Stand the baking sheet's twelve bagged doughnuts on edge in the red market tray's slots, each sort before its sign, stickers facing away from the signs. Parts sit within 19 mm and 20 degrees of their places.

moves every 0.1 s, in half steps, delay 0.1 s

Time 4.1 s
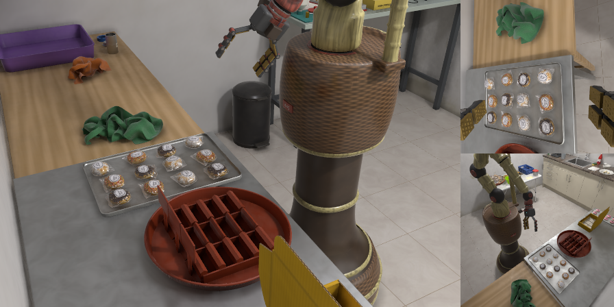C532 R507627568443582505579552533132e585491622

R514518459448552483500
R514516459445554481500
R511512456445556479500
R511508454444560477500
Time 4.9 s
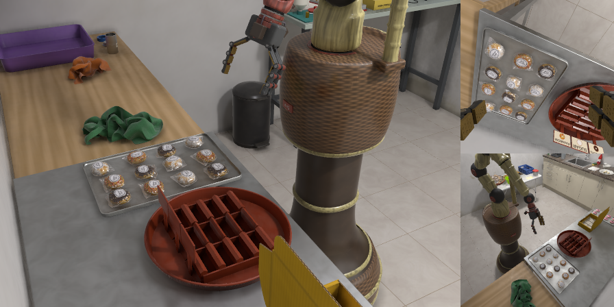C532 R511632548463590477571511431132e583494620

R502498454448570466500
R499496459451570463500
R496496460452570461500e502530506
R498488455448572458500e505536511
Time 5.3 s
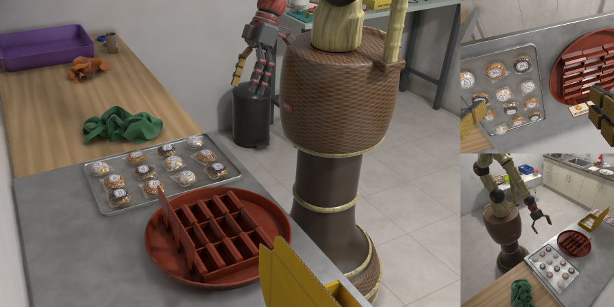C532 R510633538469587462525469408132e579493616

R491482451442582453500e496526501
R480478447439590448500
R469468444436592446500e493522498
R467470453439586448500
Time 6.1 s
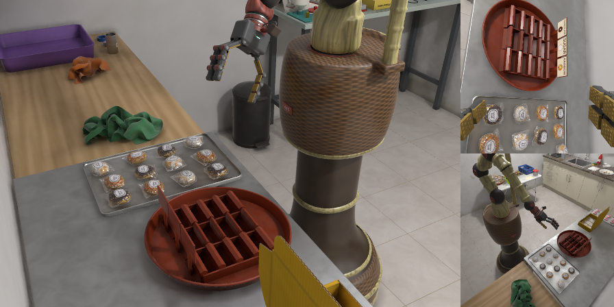C532 R502626524468572438429438465132e578502617

R472478487466542472500
R473480491468538473500
R476480494471534477500
R476482496474530480500
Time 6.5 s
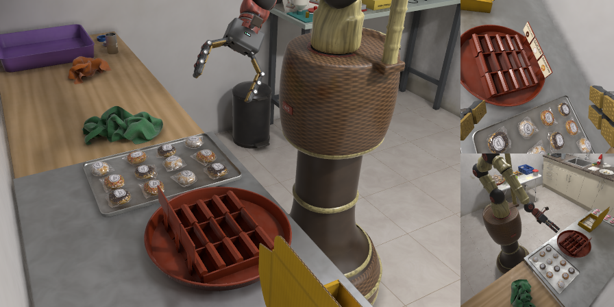C532 R496623521463564432412452503132e578506617

R479482497476526481500
R483486498479520485500
R485486500484516488500
R488488501487514491500
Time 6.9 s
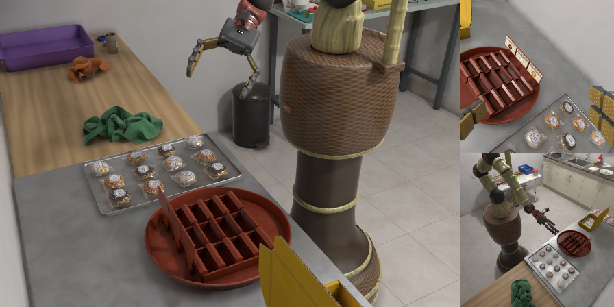C532 R491620519459558429409466525132e578508617

R492492502490510494500
R497494503495506497500
R499496504498502499500
hold
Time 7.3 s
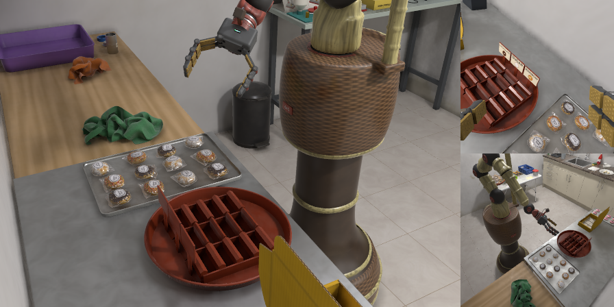C532 R490619519457556429410471532132e578509617

hold
hold
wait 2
R503496503
R503494505
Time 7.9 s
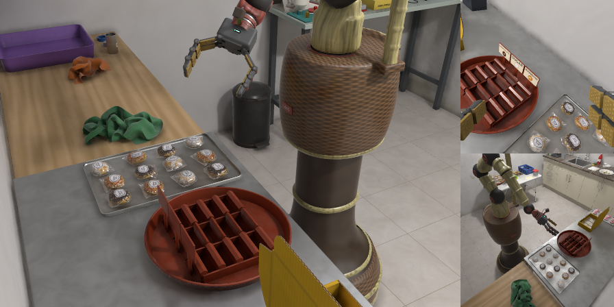C532 R490619519457556429410471532132e578509617

hold
R502496506
hold
hold
hold
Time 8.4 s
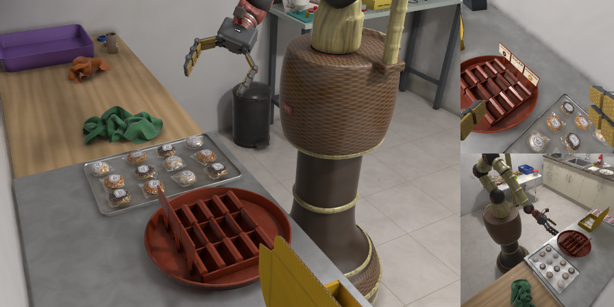C532 R490619520457556429410471532132e578508618

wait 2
R497500503500504500460
R491510504501510498460
R475530509503522495460
R460550513502534493500
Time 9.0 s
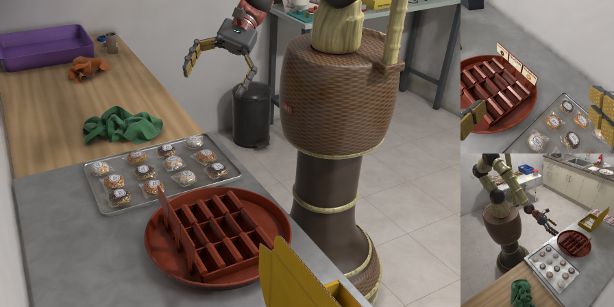C532 R489620520455556431411472535132e578510618

R444570517502536491460e478568479
R455556516502524491460e467536469
R476528511501510496460e480514480
Re498508499
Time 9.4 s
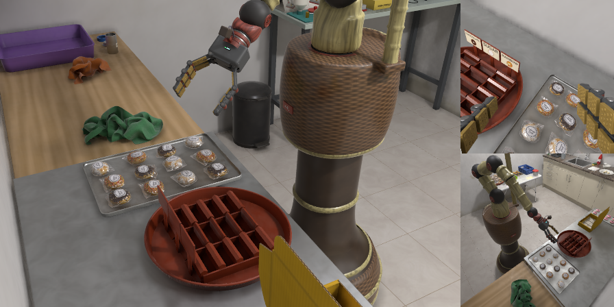C532 R479632522445560442418477553104e574520614

hold
R502492506
hold
hold
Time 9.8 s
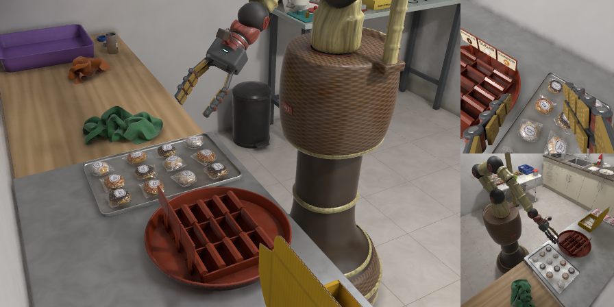C532 R479633522445560442419477554073e574521614

hold
hold
hold
hold
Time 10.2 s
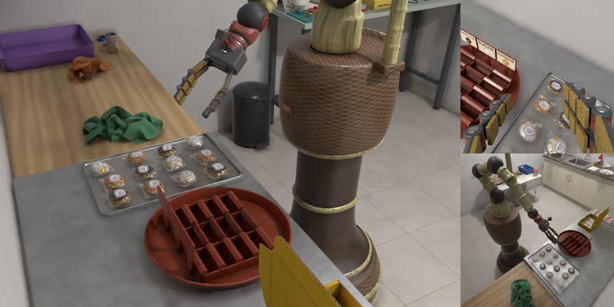C532 R478633522445560443419477554073e574521614

hold
hold
R501494502
hold
hold
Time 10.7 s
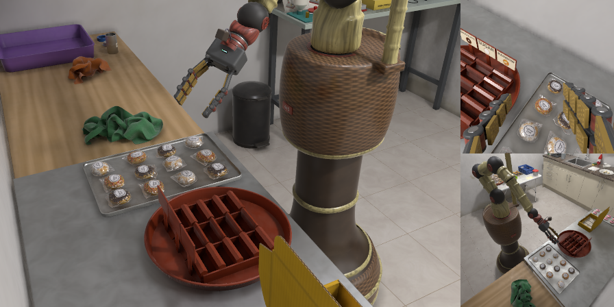C532 R478633522445560443419477554073e574521614

hold
hold
R503500503499502498500
R505502503501502496500
R507506504502502493500
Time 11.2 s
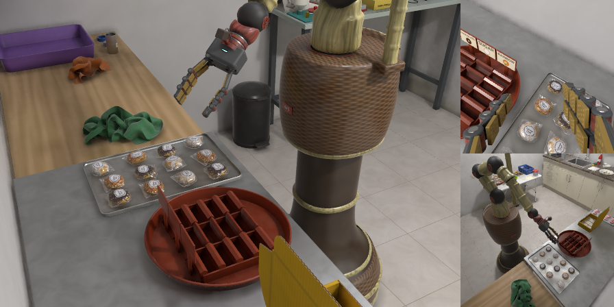C532 R479633522445561443419477554073e575521614

R509508504502502493500
R512514507503502489500
R513516509505504486500e481484482
R513520509507504486500
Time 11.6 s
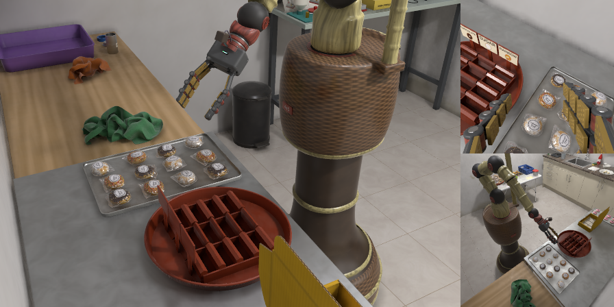C532 R480636523448565445419481555073e573518612

R514524513508506483500e478490481
R513526517510508483500
R511526520510510483500
R510528522512512482500
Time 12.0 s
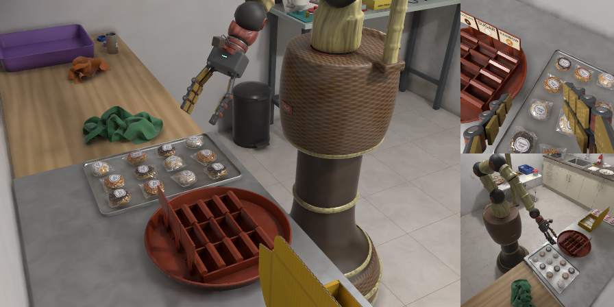C532 R482641525453574451419487557073e569515609

R505528526512516484500
R501528529515518486500
R498524533515518488500
R493520535514520492500
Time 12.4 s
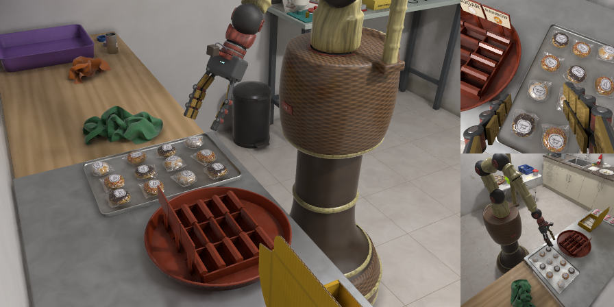C532 R483648529458583463425490565073e564512603

R486522535513522494500
R480518532514522498500
R475514529513522501500
R469510525510522506500
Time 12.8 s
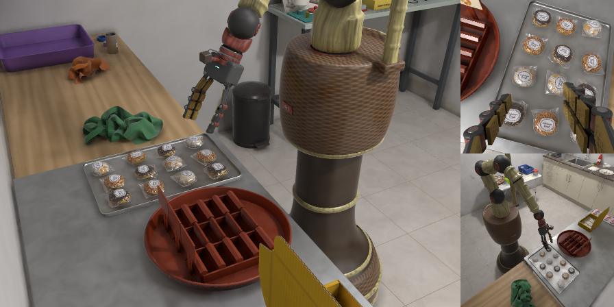C532 R481653536457588478435487574073e563517602

R464508522508522508500
R463506516505520511500
R461504510504518514500
R462502504500516515500
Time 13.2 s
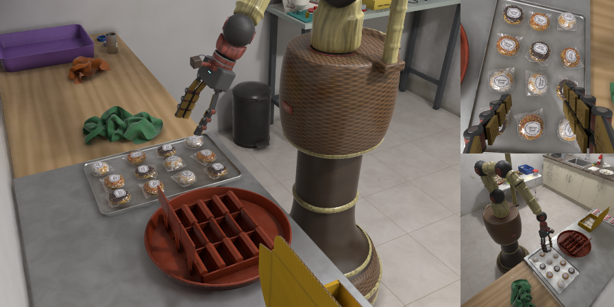C532 R473655540451587490448480583073e563525601

R462500498496514516500
R464500491494512516500
R466500488494510516500
R469500483491508515500
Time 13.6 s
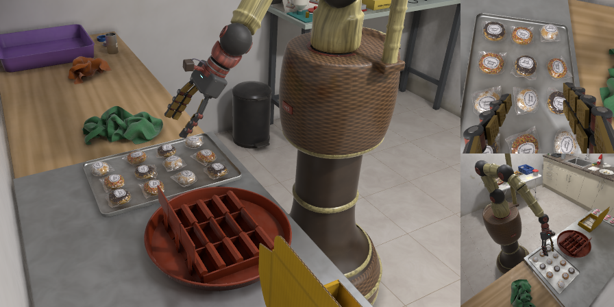C532 R465656539442581495459476588073e561530599

R473500482489508513500
R478498481489506511500
R483498482489504511500
R485500483490502509500
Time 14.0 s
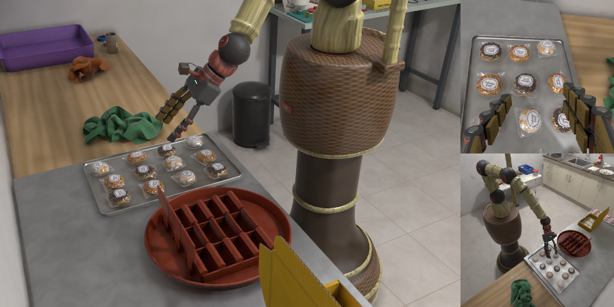C532 R458657535434575493467479592073e558534595

R488500485491502506500
R491498488491500504500
R496498491493500504500
R497496497
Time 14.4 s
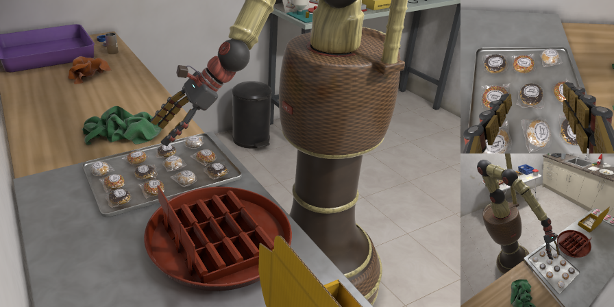C532 R456658531431571490469483593073e557536594

R500496500
hold
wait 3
R501498502
hold
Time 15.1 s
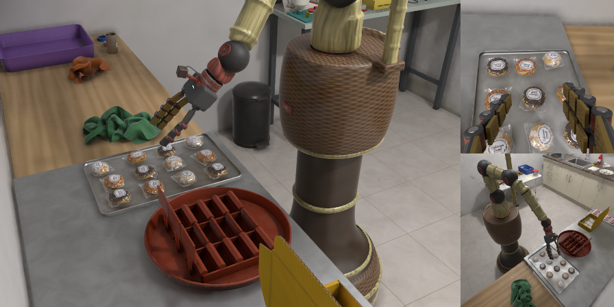C532 R455658530430571489469484594073e557536593

R502498501
hold
hold
hold
hold
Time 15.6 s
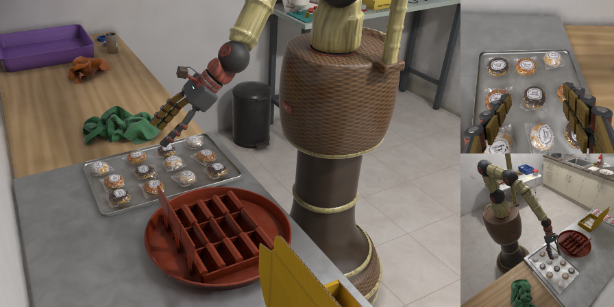C532 R455658530430571489469484594073e557536593

hold
hold
hold
R501496504
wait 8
R501494502
hold
R501496504
hold
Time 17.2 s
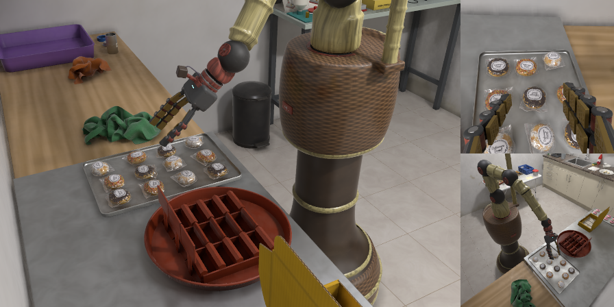C532 R455658530430571489469484594073e557536593

hold
R501496502499500502500
hold
R503496503500500500500
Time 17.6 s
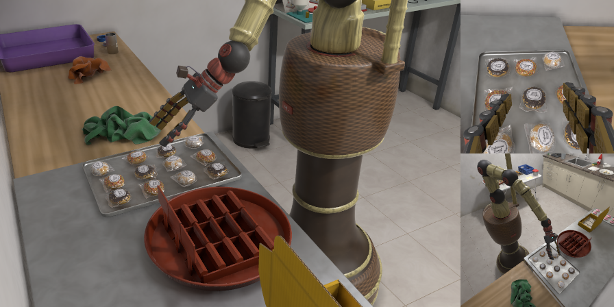C532 R455658530430570488469484594073e557536593

hold
hold
hold
hold
R501498502500498500500e493500496
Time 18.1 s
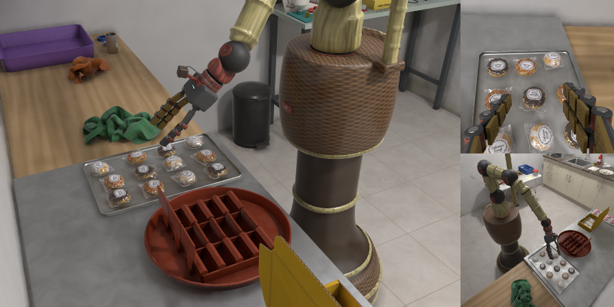C532 R455658530430570489469484594073e557536593

R501498502499494502500
R499498502499486504500
R499498504500480508500
R497496503499474513500
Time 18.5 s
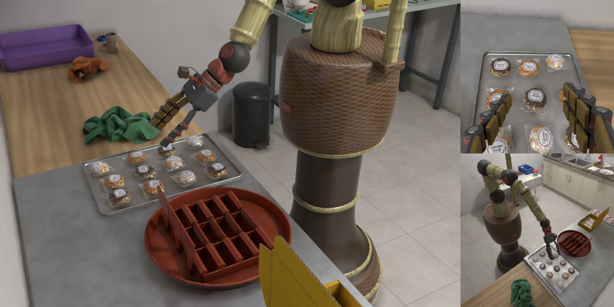C532 R455658530429569484463484591073e556536594

R496498501497470513500
R498500499497468511500
R500498500497468511500
R501498498496468509500
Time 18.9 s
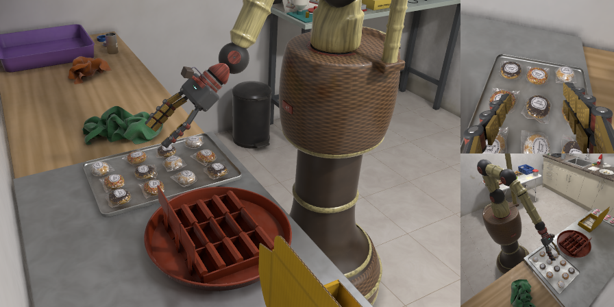C532 R454659530429563468446481582073e555535596

R501500498499466504500
R500500500502470499500
R501498502503478497500
R501496502503486497500
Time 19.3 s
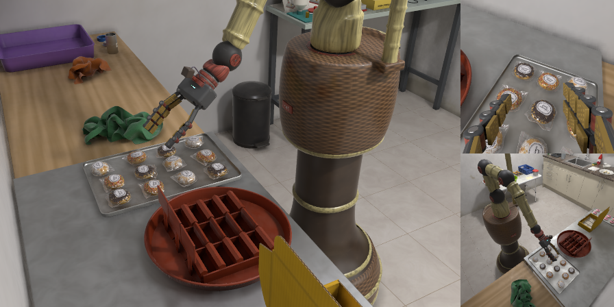C532 R454659530436561453430479569073e552535600

R500496500503490497500
R498496501503490497500
R501498502503488497500
R502502501505488495500
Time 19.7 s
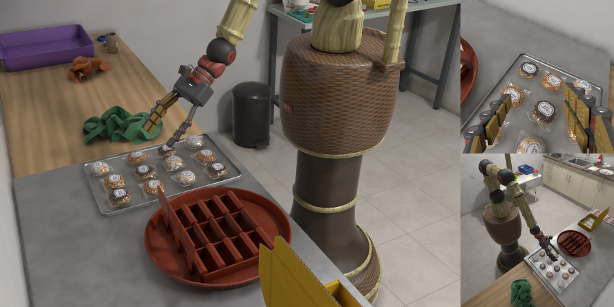C532 R454659529441564450425479562073e548532599

R501502502507486494500
R499496502507486494500
R501494502505488495500
R502494499505490497500
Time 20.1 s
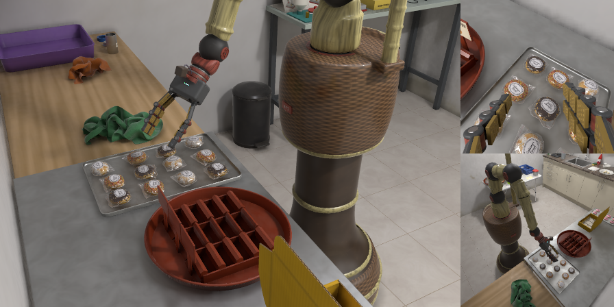C532 R454660530449569448418480554073e530519590

R501494502
R501494504502496499500
R501494502500500500500
R498500501499504498500
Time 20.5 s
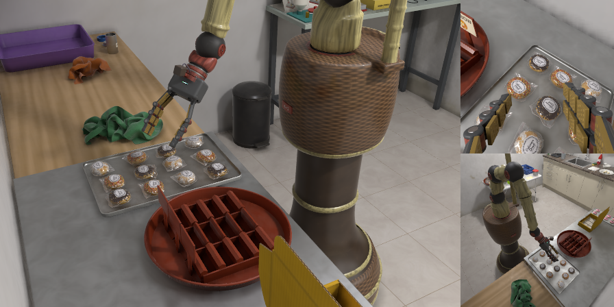C532 R455660530452571448416480550073e525515588

R496504501498510501500
R494508502498516501500
R492514502500526500500
R490518503500532500500
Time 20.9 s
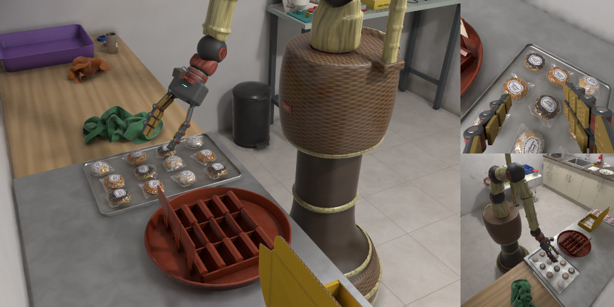C532 R453662529448570452420480557073e524516586

R490524503500536500500
R488524503498538499500
R490526503498540499500
R488522503498540499500
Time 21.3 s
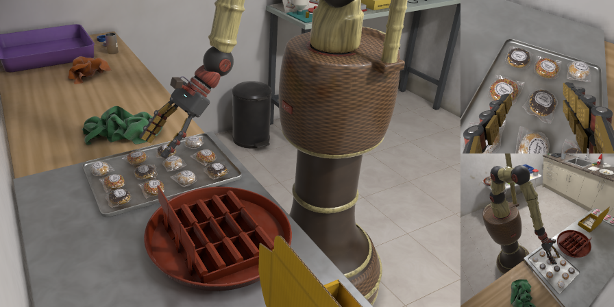C532 R451668529438571466438482576073e526521579

R490522503498540501500
R490518503496538501500
R495518503498530501500
R495510503498522501500
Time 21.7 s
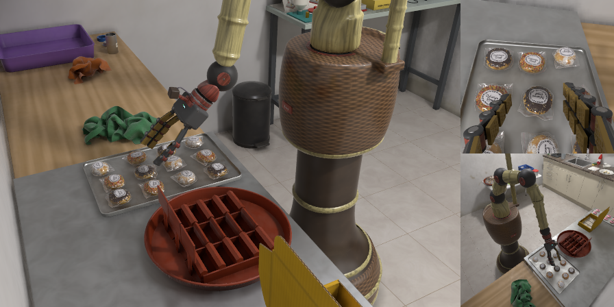C532 R449673529431570482461484590073e526526570

R499504502498514501500
R499500504
R501498504500502500500
hold
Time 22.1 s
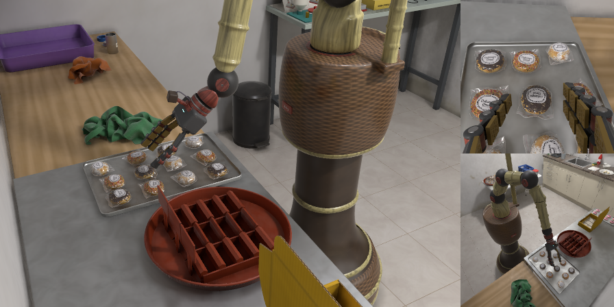C532 R448674529430570488468485594073e526529566

hold
hold
R492512502
R486530502
R484544502
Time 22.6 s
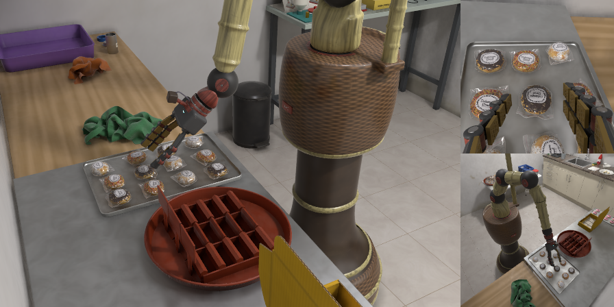C532 R447675529430570488469484594073e525530566

R485542500
R494532502
R501518502498500501500
R503508503
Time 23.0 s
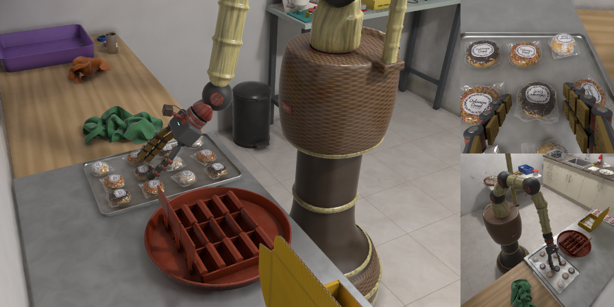C532 R444685529430571488469484594073e522538563

hold
R501500504
hold
hold
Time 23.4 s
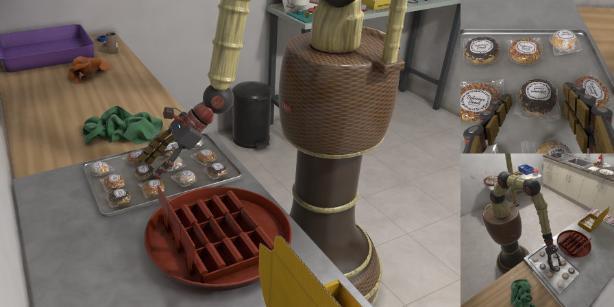C532 R445686529430570488469485594073e521539563

hold
hold
hold
hold
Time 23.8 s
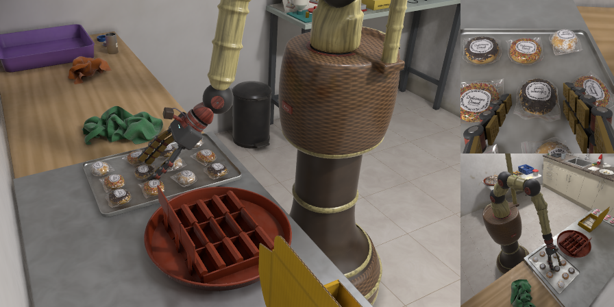C532 R445686529430570488469485594073e521539563

R501494502
hold
hold
hold
hold
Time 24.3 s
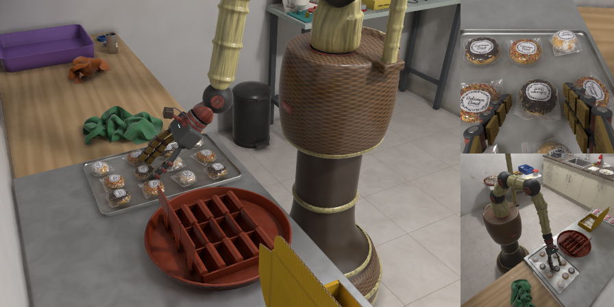C532 R444686529430570488469485594073e521539563

R501500504
R501502504
hold
R501498502
hold
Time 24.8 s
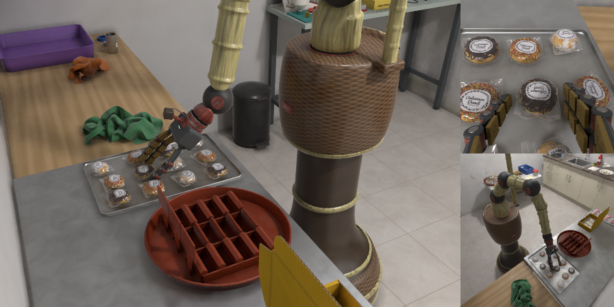C532 R444687529430570488469485594073e521540563

hold
hold
R501496502500500500496
R501494502500500500472
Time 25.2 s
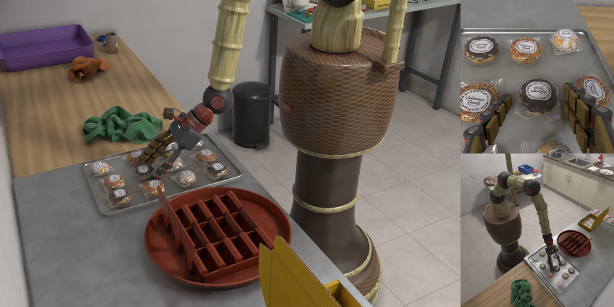C532 R445687529430570488469485594073e521540563

hold
hold
hold
R501496504
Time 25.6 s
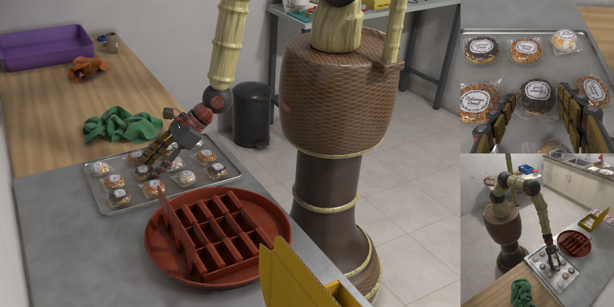C532 R444686529430570488469485594057e521539563

hold
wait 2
R501494502
R501482502
R502466501
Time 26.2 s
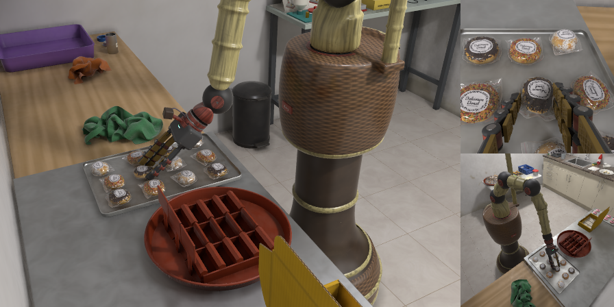C532 R444686529430570488469485594046e521539563

R508450492500498500500
R515442479500496500500
R523444463500492500500
R529454453500492500500
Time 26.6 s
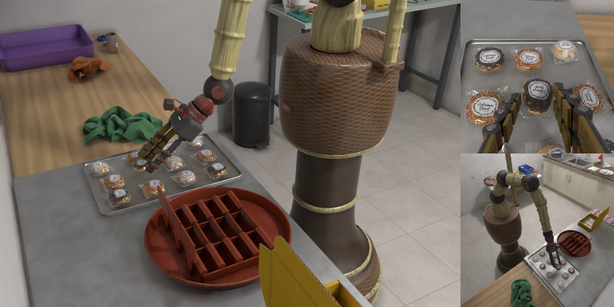C532 R446678526430570487467485593046e525532565

R526466456500492500500
R521480470500494500500
R510490485
hold
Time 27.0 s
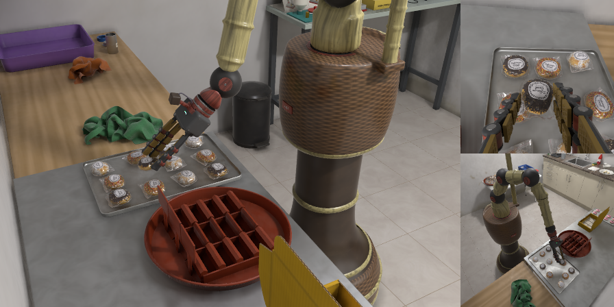C532 R451671517431570483462485591046e530527563

hold
hold
hold
hold
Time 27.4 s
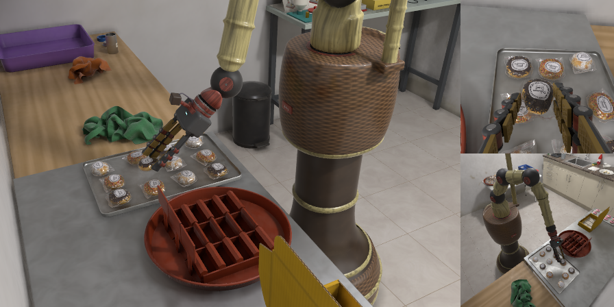C532 R451671517431570483462485591046e530527563

hold
hold
hold
hold
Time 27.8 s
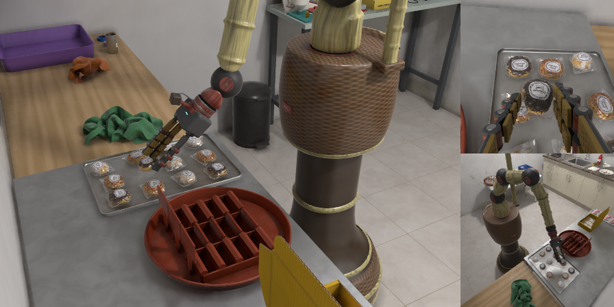C532 R451671517431570483462485591046e530527563

hold
hold
hold
R504494501504492501500
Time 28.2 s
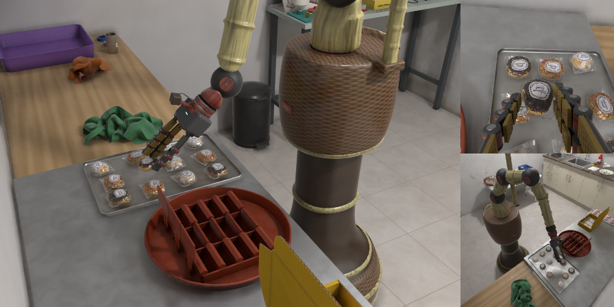C532 R451671517431570483462485591046e530527563

R509490496511482503500
R520486480527462507500
R534484464544440511500
R553482441556422516500
